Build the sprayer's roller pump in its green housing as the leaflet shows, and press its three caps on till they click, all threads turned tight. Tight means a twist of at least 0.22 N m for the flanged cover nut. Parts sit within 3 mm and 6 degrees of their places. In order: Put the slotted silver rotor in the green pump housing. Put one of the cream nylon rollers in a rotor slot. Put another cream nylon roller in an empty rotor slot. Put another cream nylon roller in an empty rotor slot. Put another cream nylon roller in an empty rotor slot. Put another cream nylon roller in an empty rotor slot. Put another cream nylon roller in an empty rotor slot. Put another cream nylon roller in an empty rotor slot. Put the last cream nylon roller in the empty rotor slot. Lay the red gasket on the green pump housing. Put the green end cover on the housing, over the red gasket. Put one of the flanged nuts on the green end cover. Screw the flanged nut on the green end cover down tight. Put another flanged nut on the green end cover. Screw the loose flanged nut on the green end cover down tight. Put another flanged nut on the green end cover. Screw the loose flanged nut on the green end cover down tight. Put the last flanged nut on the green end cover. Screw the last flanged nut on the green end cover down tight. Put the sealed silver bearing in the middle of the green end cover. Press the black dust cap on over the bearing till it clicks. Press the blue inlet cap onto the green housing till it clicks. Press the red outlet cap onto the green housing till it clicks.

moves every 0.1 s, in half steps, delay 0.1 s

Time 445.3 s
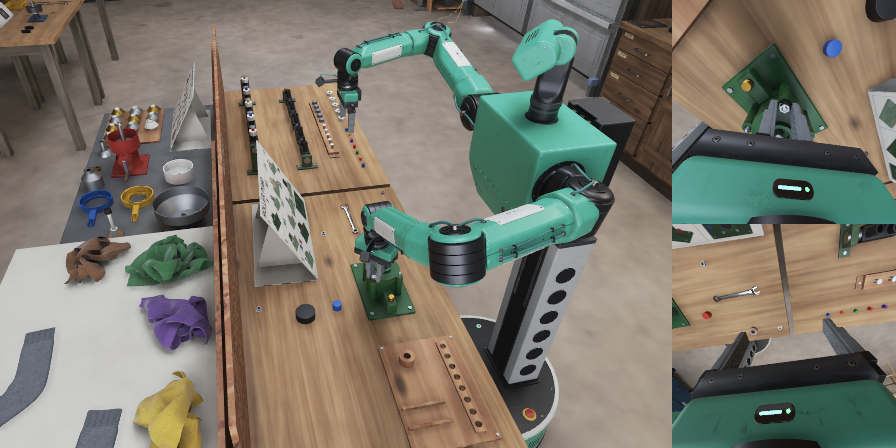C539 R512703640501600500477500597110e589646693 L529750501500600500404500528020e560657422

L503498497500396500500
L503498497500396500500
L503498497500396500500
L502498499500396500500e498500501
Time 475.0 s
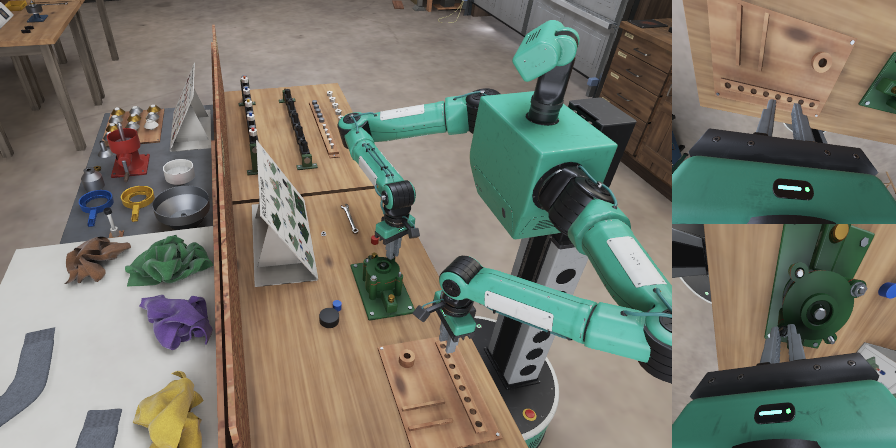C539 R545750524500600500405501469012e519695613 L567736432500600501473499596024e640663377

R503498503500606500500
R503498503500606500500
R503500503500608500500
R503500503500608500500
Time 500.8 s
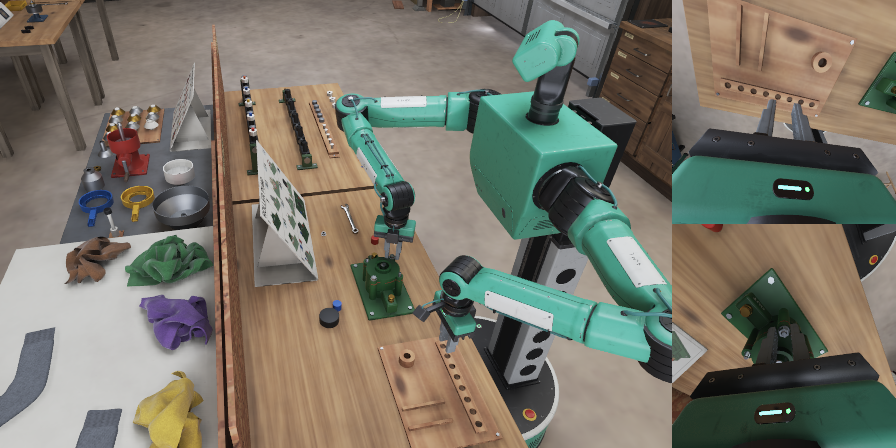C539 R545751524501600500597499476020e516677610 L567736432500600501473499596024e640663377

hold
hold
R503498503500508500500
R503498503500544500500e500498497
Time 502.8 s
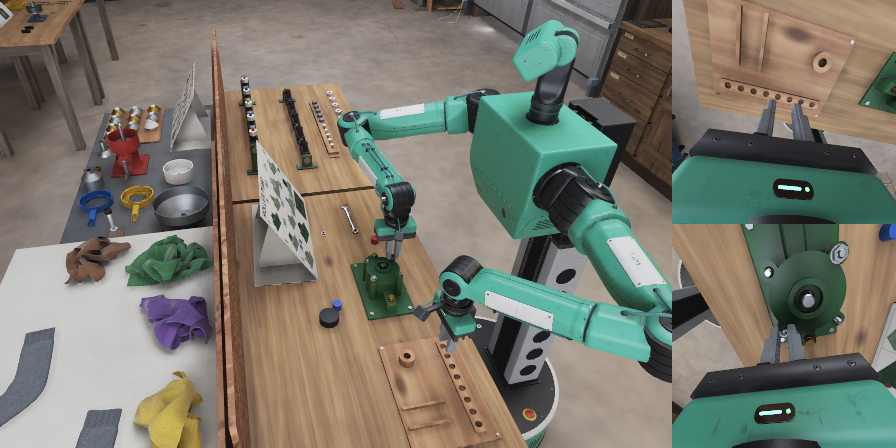C539 R545752524501600500400501502012e519695613 L567736432500600501473499596024e640663377

R501498502500600500500e506520501
R501498502500600500500
R501498502500600500500
R501498502500600500500
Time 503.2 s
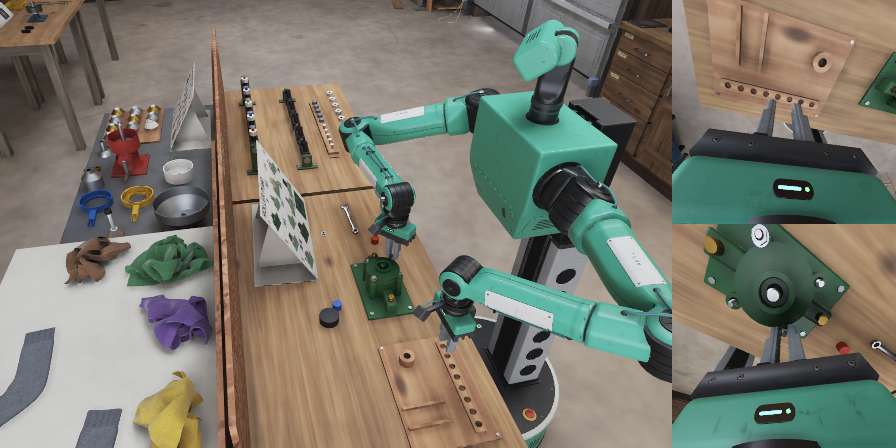C539 R546752524501600500437500578012e521700613 L567736432500600501473499596024e640663377

R500498503500600500500e508524501
R500498503500598500500
R501498504500600500500
R501498504500602500500
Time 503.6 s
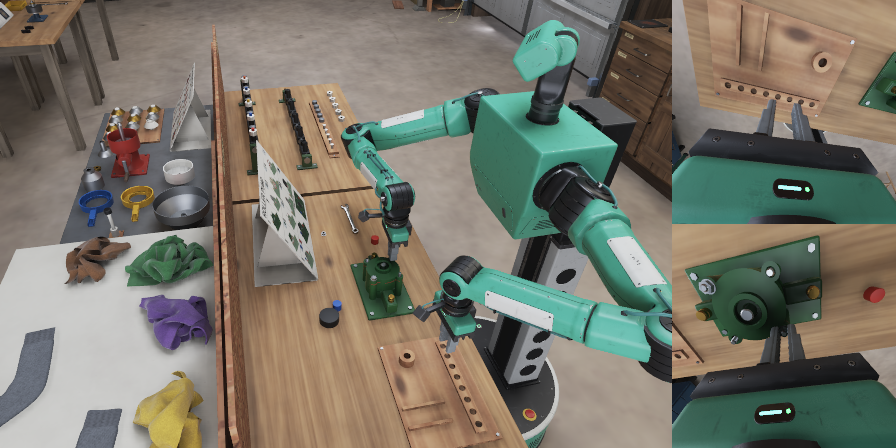C539 R546752524501600500499500600012e523706613 L567736432500600501473499596024e640663377

R501498504500594500500e510524500
R501498504501558502500
R503498503501522502500
R503498503500506500500
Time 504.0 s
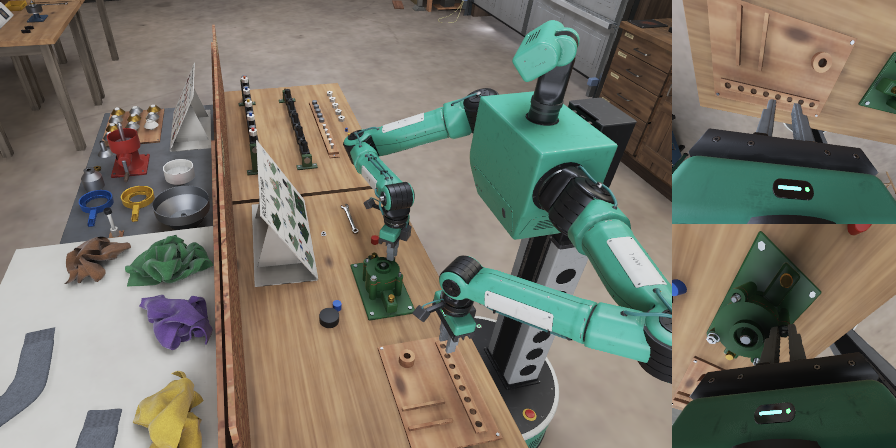C539 R545752524501600500550499587013e524710613 L567736432500600501473499596024e640663377

hold
R503498503500502500511
hold
hold
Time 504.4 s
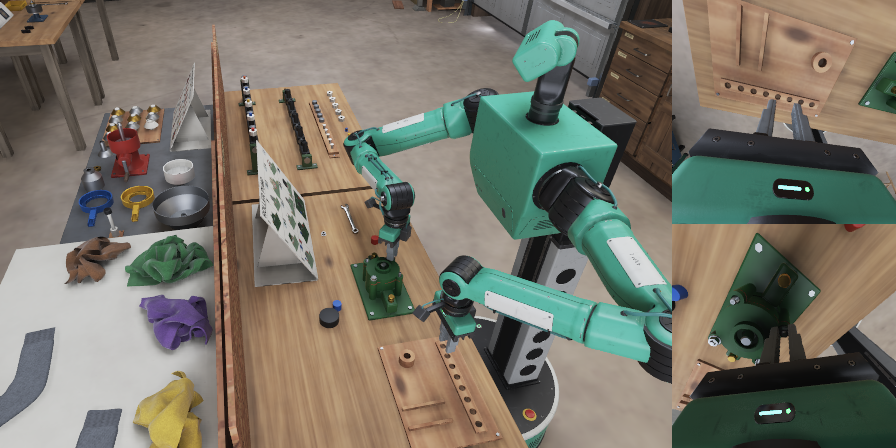C539 R545752524501600500551499586023e524710613 L567736432500600501473499596024e640663377

hold
hold
hold
R501484502
R499470506500496500500
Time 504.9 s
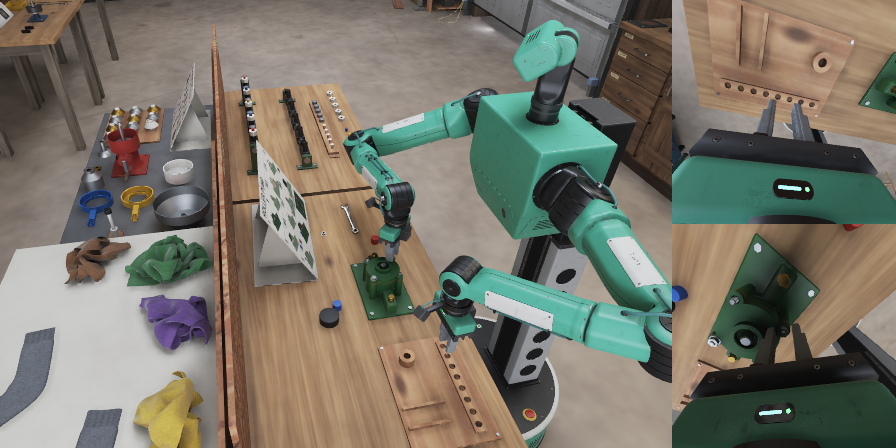C539 R545750524501600501551499586024e524709613 L567736432500600501473499596024e640663377

R484462521500476500500
R465464539500454500500
R450480552498444501500
R445498559500444500500
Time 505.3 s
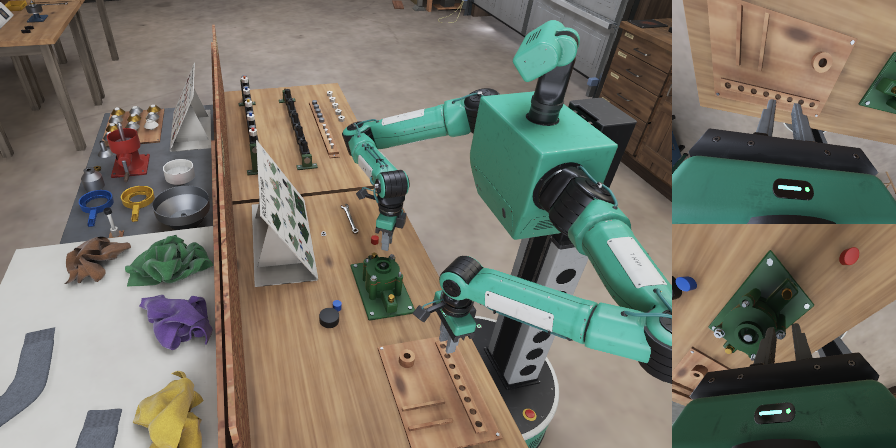C539 R538744531500600500524500597024e523703622 L567736432500600501473499596024e640663377

R442510561500444500500
R443518560500442500500
R445526559500440500500
R446530557500442500500
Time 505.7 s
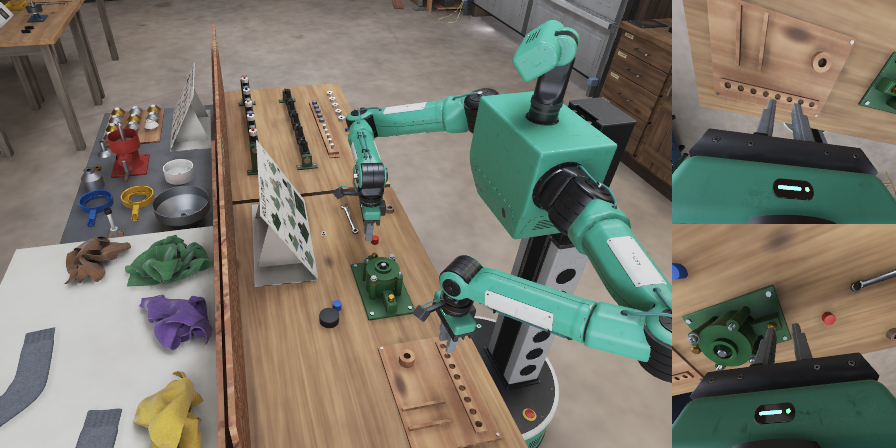C539 R525748544501600500480500598024e527699637 L567736432500600501473499596024e641663377

R448532556500442500500e518484547
R448532556501442502500
R445532556501442502500
R445534556500442500500
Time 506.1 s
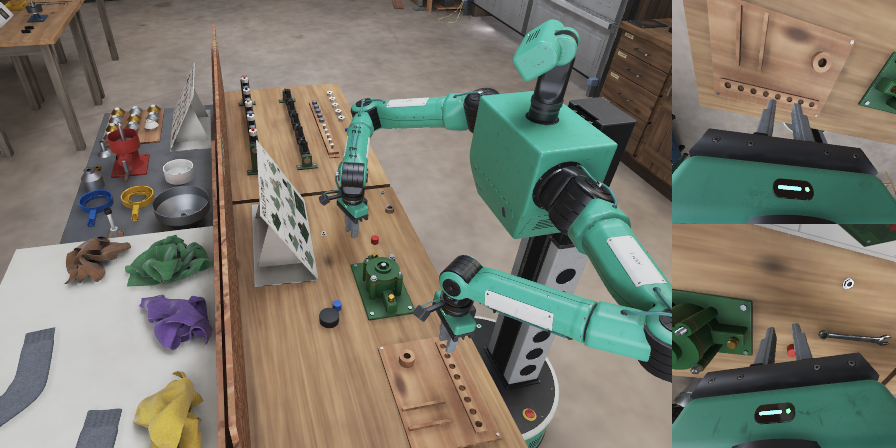C539 R513756556501600501439500580024e531696647 L567736432500600501473499596024e640663377

R446532555500442500500
R448532556498442501500
R448532556500442503500
R448532553501442502500
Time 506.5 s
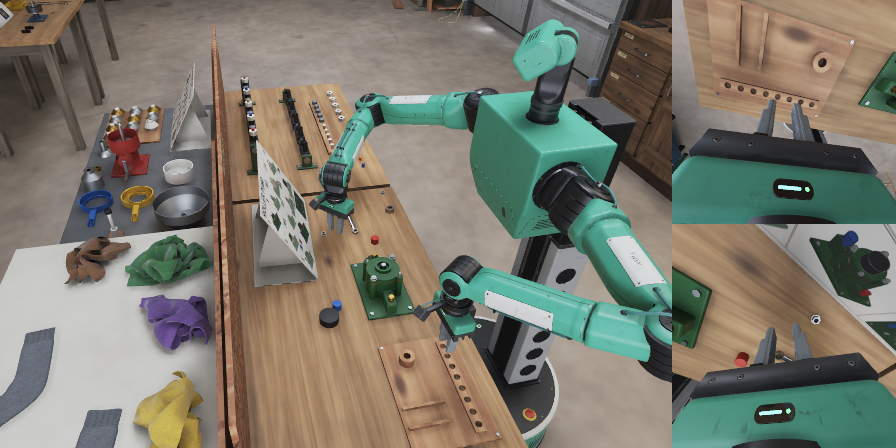C539 R500763568500600500411500546024e535695654 L567736432500600501473499596024e640663377

R457526546500452500500
R468518534498464501500e502494506
R482510520500480503500
hold
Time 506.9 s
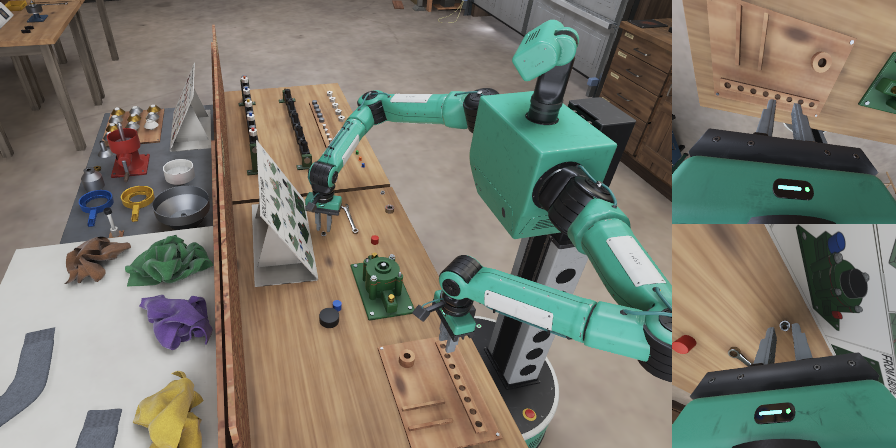C539 R493768576500600500402500519024e536694656 L567736432500600500473499596024e640663377

hold
R503496500500500500500
hold
hold
hold
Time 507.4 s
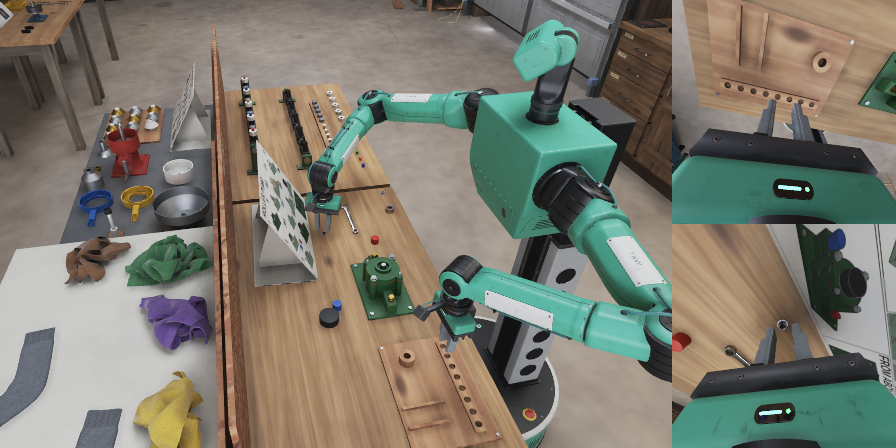C539 R493768576500600500402500519024e536694656 L567736432500600501473499596024e640663377

hold
hold
hold
hold
R502500499
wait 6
R503508500
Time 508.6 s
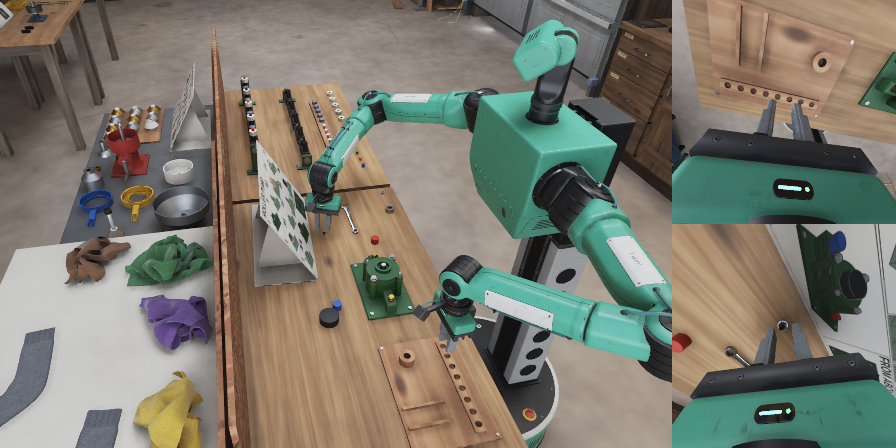C539 R493768576500600500402500519024e536694656 L567736432500600501473499596024e640663377

R504518502500498500500
R504520502
R504516502
R501510502
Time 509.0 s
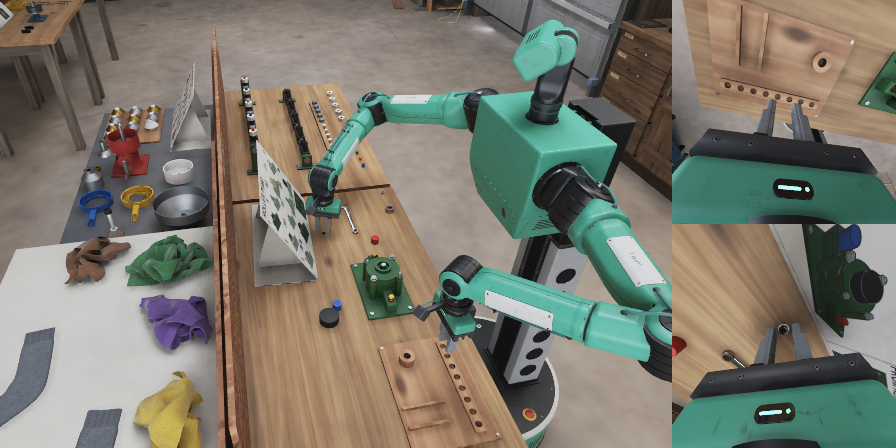C539 R493772576500600500402500518024e536695655 L567736432500600501473499596024e640663377

hold
hold
hold
R503498500500500500476
hold
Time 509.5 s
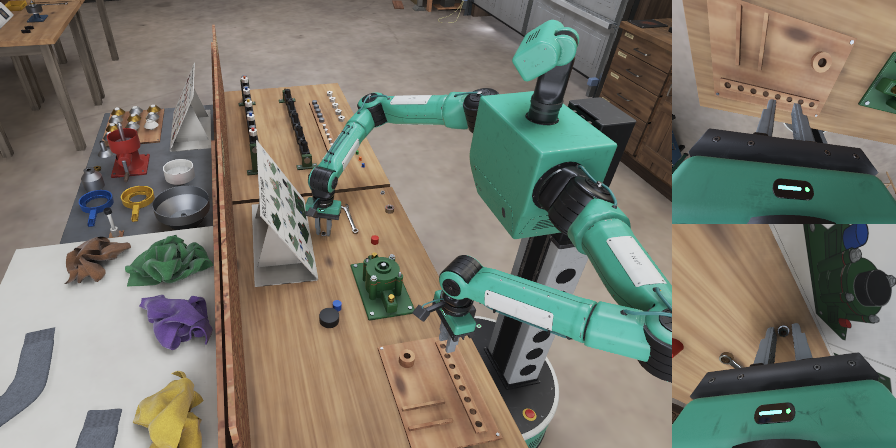C539 R493773576500600500402500518022e536696655 L567736432500600501473499596024e640663377

hold
hold
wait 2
R501486502
R503474497500494500500
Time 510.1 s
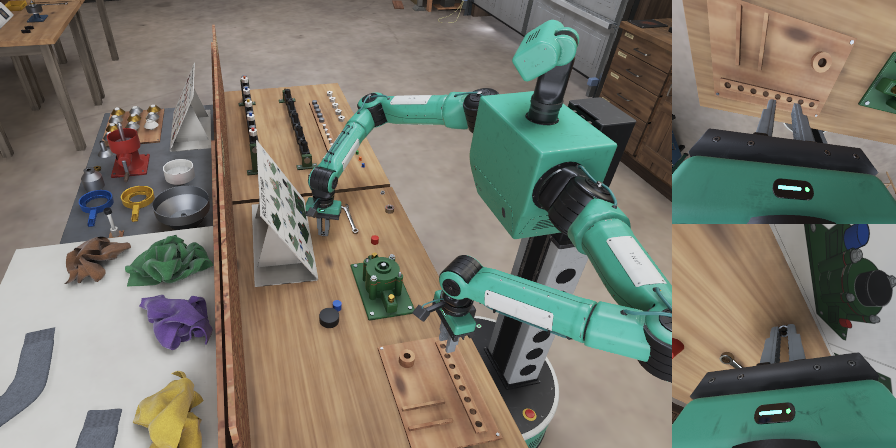C539 R493773576500600500402500518012e536695655 L567736432500600501473499596024e640663377

R515462477500466500500
R528456456500434500500
R537456444500418500500e476478474
R540462438500416500500
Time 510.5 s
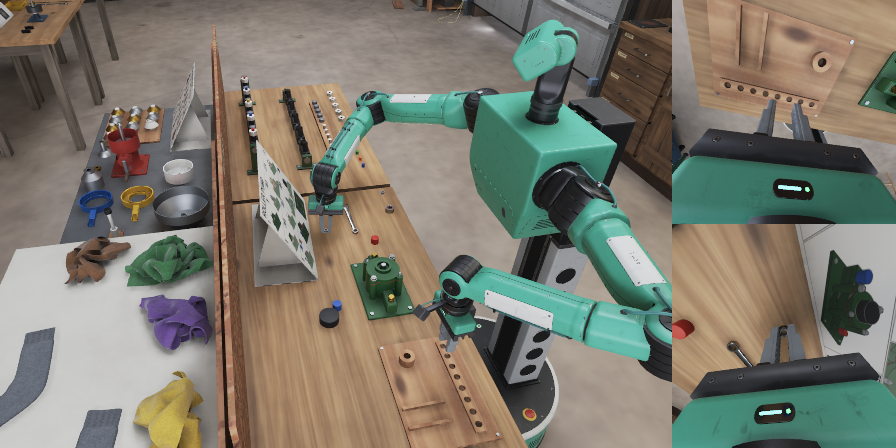C539 R497764569500600500401500483012e533692652 L567736432500600500473500596024e640663377

R540464436500416500500
R540464436500416500500
R542464437500416500500
R540464438500416500500
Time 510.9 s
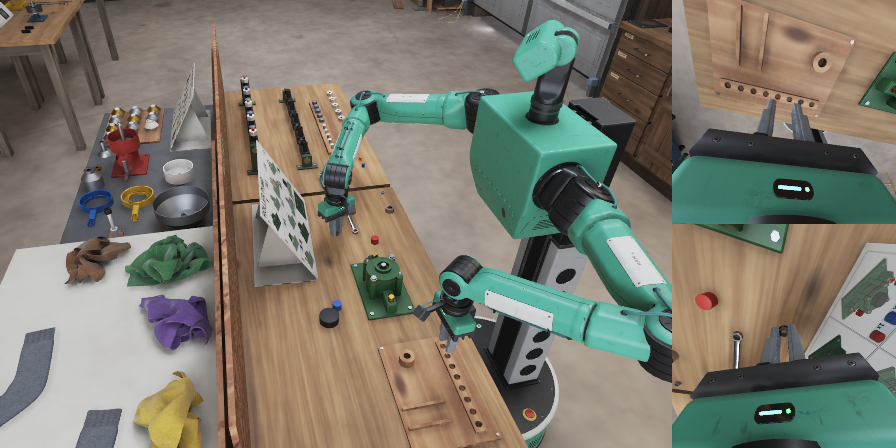C539 R506756555500600500432500427012e527689643 L567736432500600501473499596024e640663377

R540464438500416500500e471476446
R542464437500416500500
R542464437500416500500
R540466436500414500500
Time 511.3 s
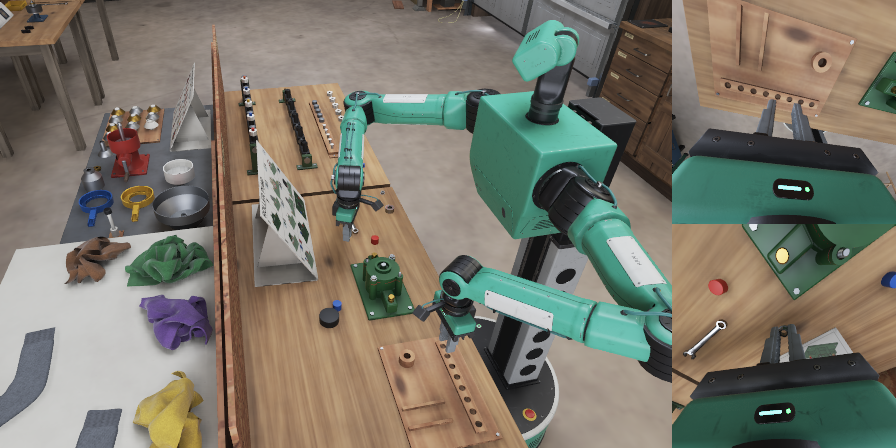C539 R515749540500600500491500400012e521684631 L567736432500600501473499596024e640663377

R540470436500414500500
R540478436500416500500
R538498440500420500500
R533516449500428500500
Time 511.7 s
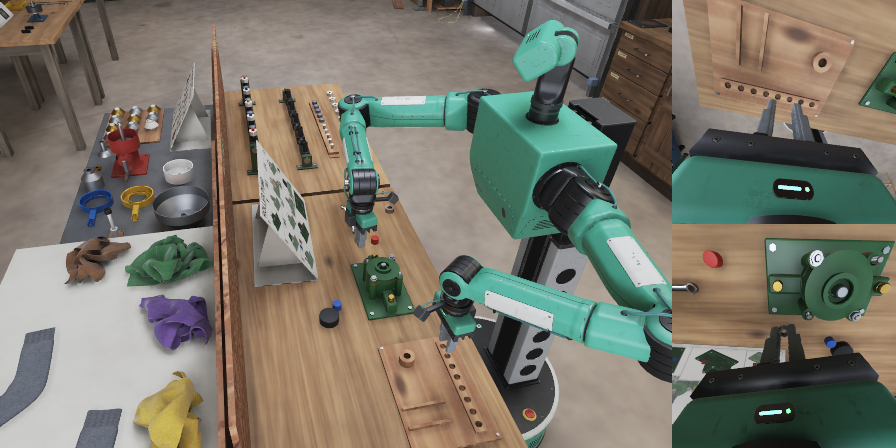C539 R523743525500600500554500416012e517682616 L567736432500600501473499596024e640663377

R521520472500454500500
R508512494
R503506503
hold
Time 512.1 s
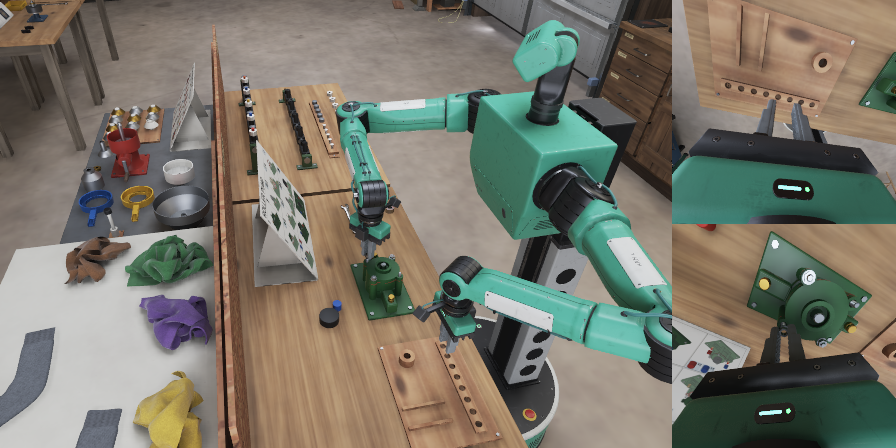C539 R527747520500600500575500434012e517684612 L567736432500600501473499596024e640663377

hold
R501498502
hold
hold
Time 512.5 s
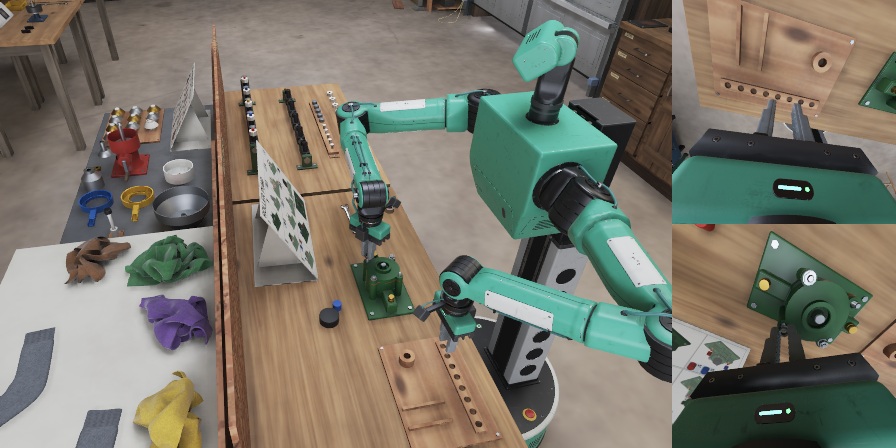C539 R527747520500600500575500434012e517684612 L567736432500600501473499596024e640663377

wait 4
R501498504
Re498492501
hold
hold
hold
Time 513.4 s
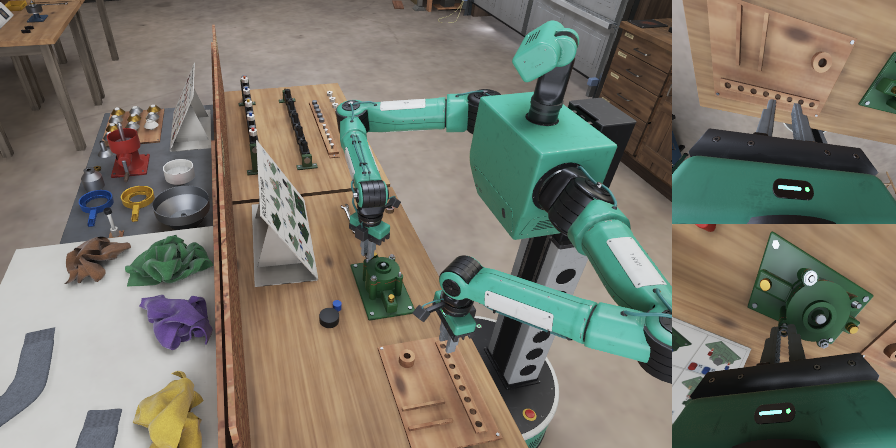C539 R527747520500600500575500434012e517683612 L567736432500600501473499596024e641663377

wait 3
R501504502
R500508500499500498500
R500514500
R501516502
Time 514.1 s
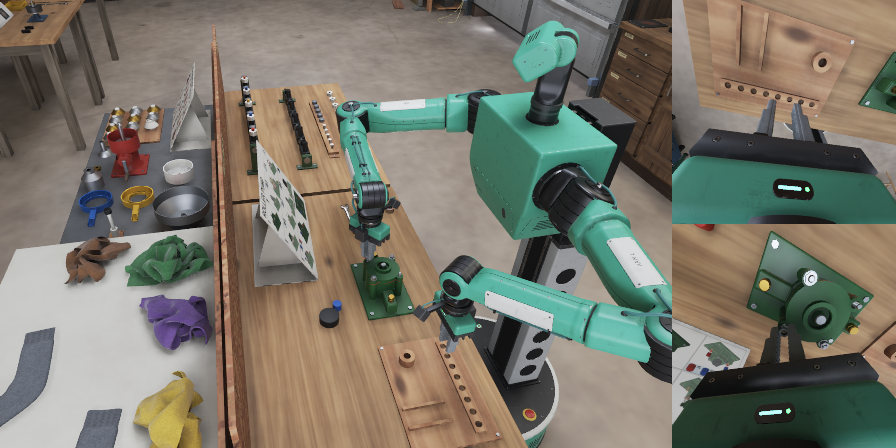C539 R527749520501600500575499434012e517684612 L567736432500600501473499596024e641663377

R501510502
hold
hold
hold
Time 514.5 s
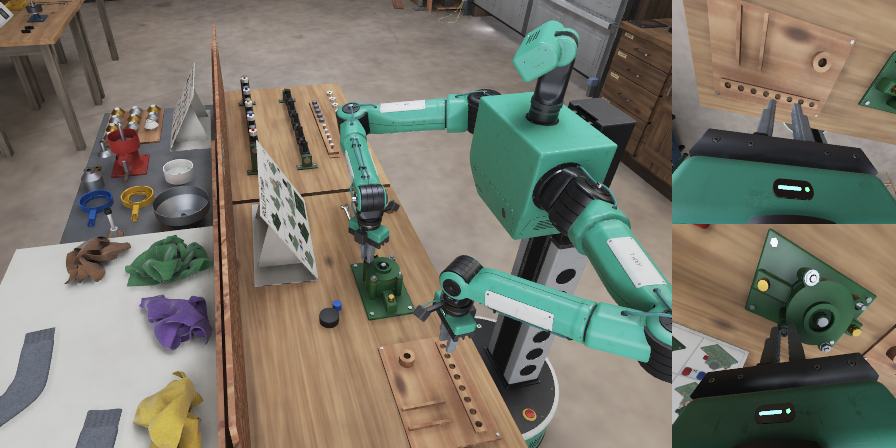C539 R527750520501600500575499434012e517685612 L567736432500600501473499596024e641663377

R501502502500546500500
R501502502500592500500
R501502502500606500500
R501502502500608500500
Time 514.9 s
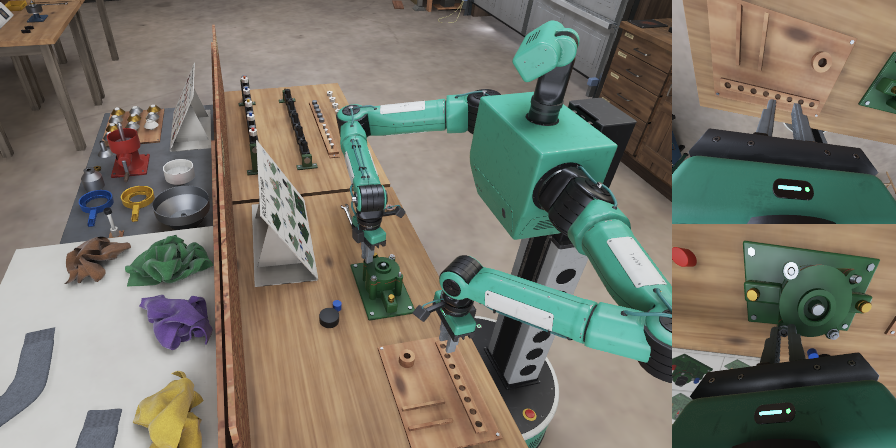C539 R527751520501600500530500404012e517688612 L567736432500600501473499596024e640663377

R501502502500608500500e504518502
R501500502500608500500
R501500502500610500500
R501500502500610500500
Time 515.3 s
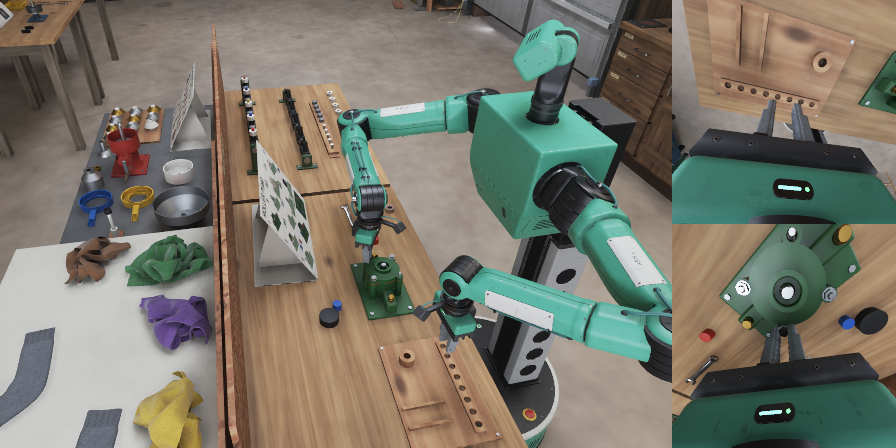C539 R527751520501600500440501420012e518692612 L567736432500600501473499596024e640663377

R501500502500608500500e504518499
R501500502500608500500
R501500502500608500500
R501500502500608500500
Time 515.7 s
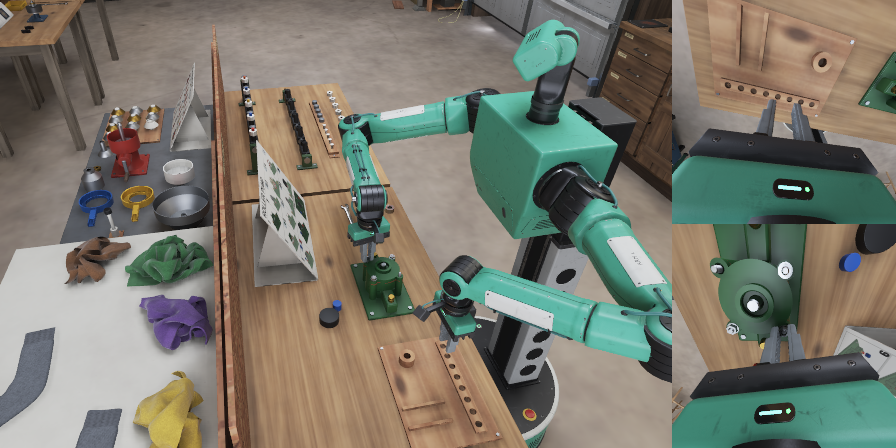C539 R527751520501600500402501479012e520697613 L567736432500600501473499596024e640663377

R501500502500608500500e506522498
R501500502500608500500
R501500502500608500500
R501500502500608500500
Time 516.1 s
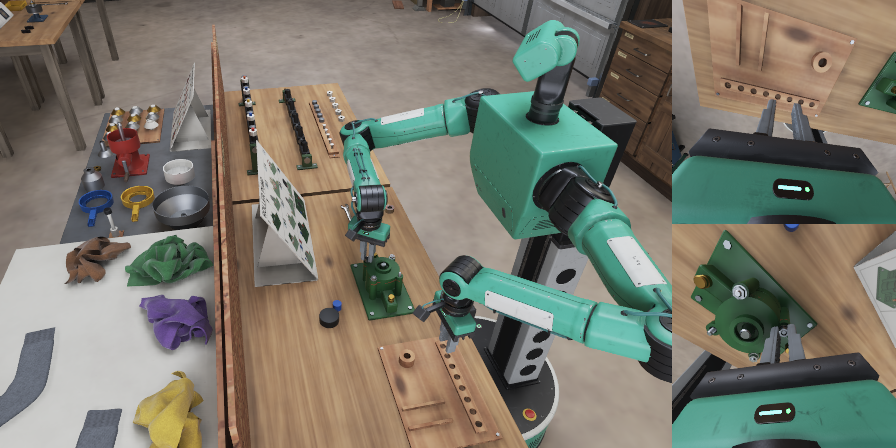C539 R527751520501600501419500558012e521702612 L567736432500600501473499596024e640663377

R501500502498608501500e509524498
R501500502498608501500
R500500503500608500500
R500500503500608500500
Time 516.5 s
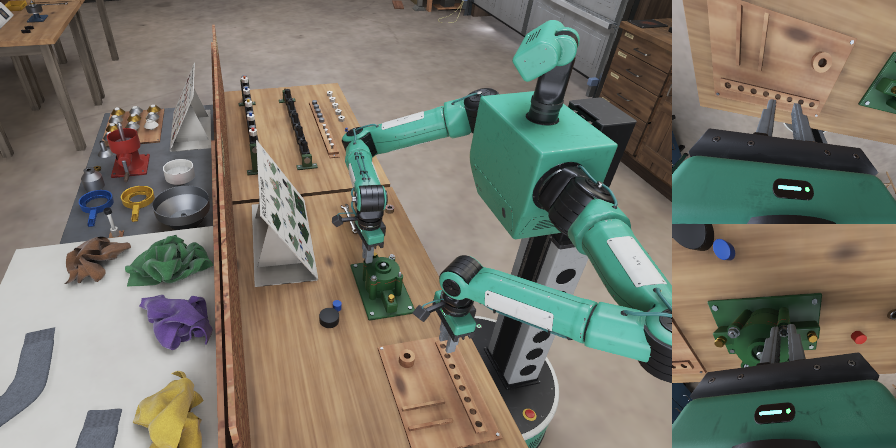C539 R527751520501600500498500600012e523708612 L567736432500600501473499596024e640663377

R500500503500610500500e507520496
R500500503500608500500e497494500
R500500503501606502500
R500500503501600502500
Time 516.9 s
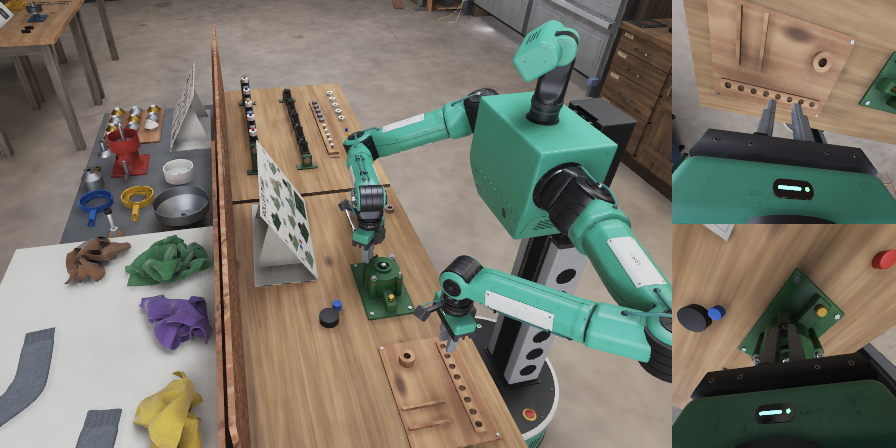C539 R527751520501600500565499576012e524711611 L567736432500600501473499596024e640663377

R501500504500562500500
R501500504500520500500
hold
hold
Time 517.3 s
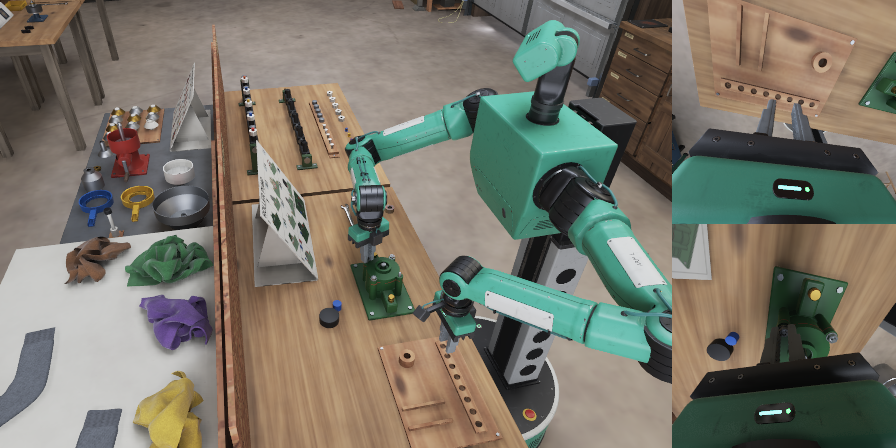C539 R527751520501600500583499555012e526713611 L567736432500600501473499596024e640663377

R501500504500500500510
R501500504500500500508
hold
hold
R503498500500476500500e493486498
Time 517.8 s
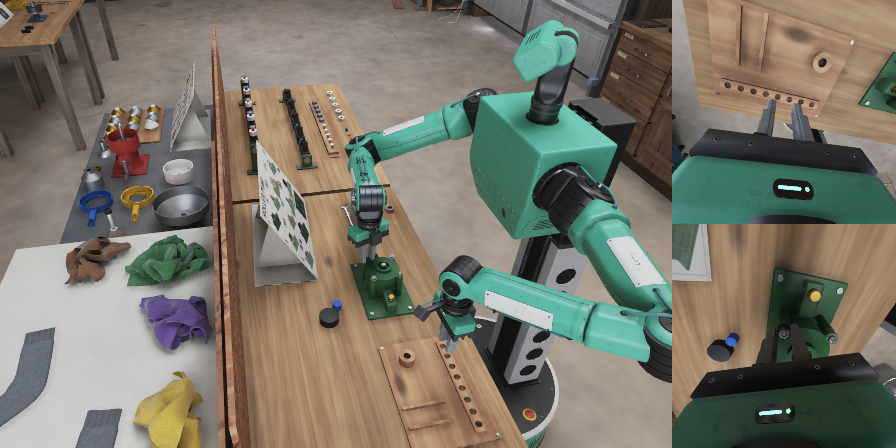C539 R527751520501600500584499555020e526713611 L567736432500600501473499596024e640663377

R503498500500432500500
R500498503498404501500
R500498503498396501500
R503496503500396500500e487468500
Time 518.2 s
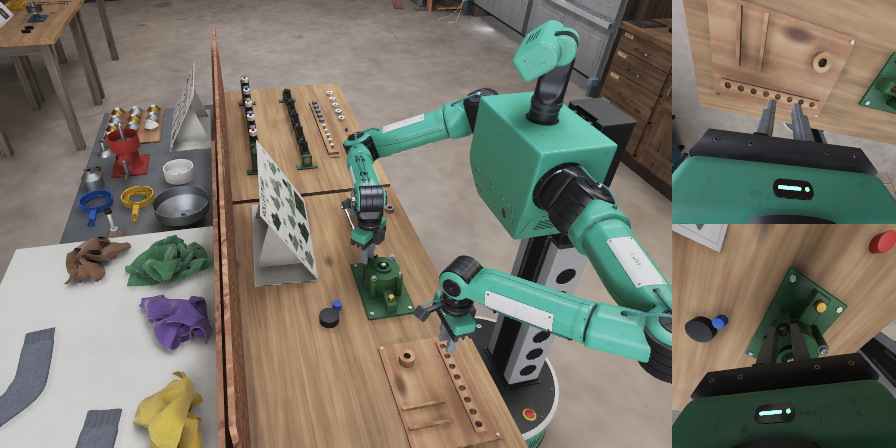C539 R527751520501600500543500590020e523708612 L567736432500600501473499596024e640663377

R501498502500396500500
R501498502500396500500
R501498502500396500500
R503498503500396500500e492474499
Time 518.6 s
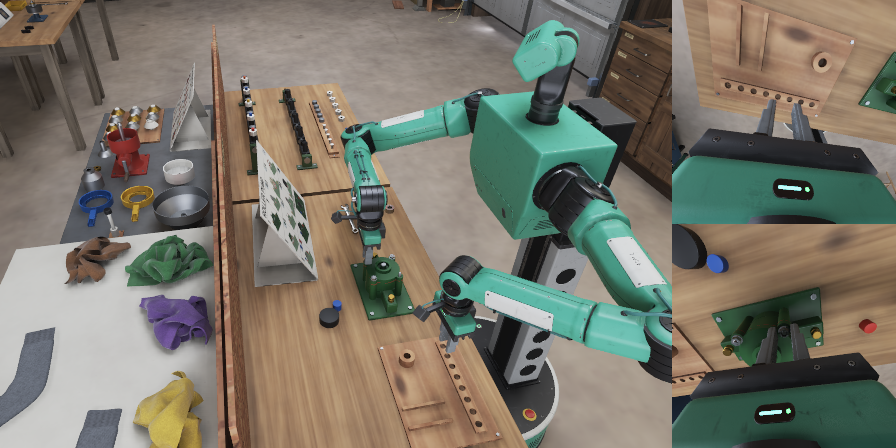C539 R527751520501600500465500594020e521702612 L567736432500600501473499596024e640663377

R503498503500396500500
R501498502500396500500
R501498502500396500500
R503498503500396500500e493474501
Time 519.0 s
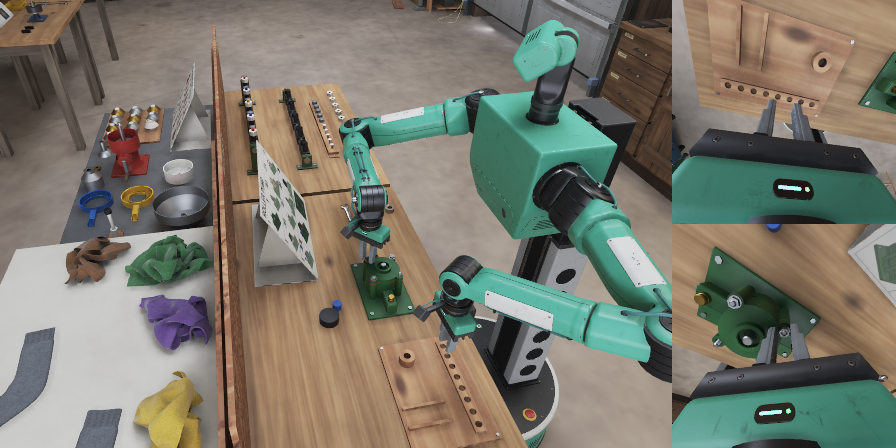C539 R527751520501600500408500539020e520697612 L567736432500600501473499596024e640663377

R501498502500396500500
R500498503500396500500
R501498502499396498500
R501498502500396500500
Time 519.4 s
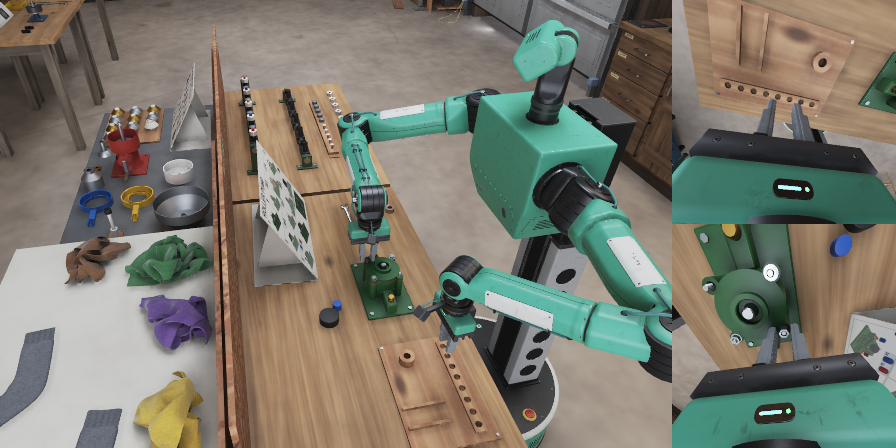C539 R527751520501600500408501461020e518692612 L567736432500600501473499596024e640663377

R501498502498396501500e495478497
R503498503500396500500
R503498503500396500500
R501498502500396500500
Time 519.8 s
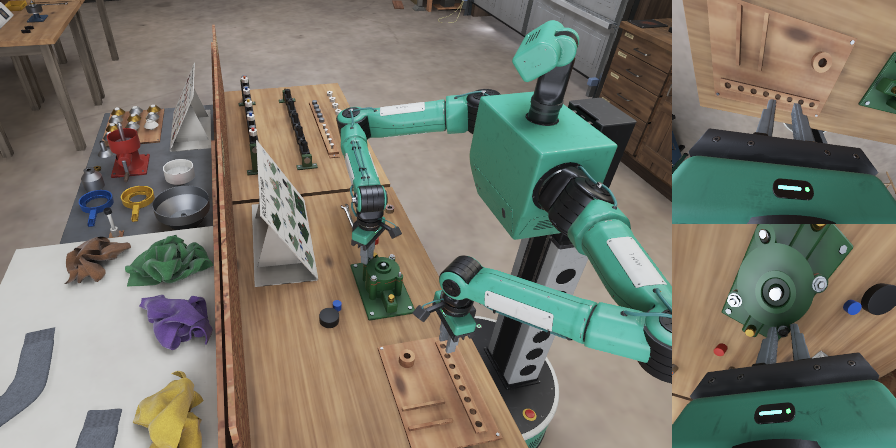C539 R527751520501600501464501407020e517688612 L567736432500600501473499596024e640663377

R501498502500396500500
R501498502500396500500e497484500
R503498503499396498500
R503498503499396498500
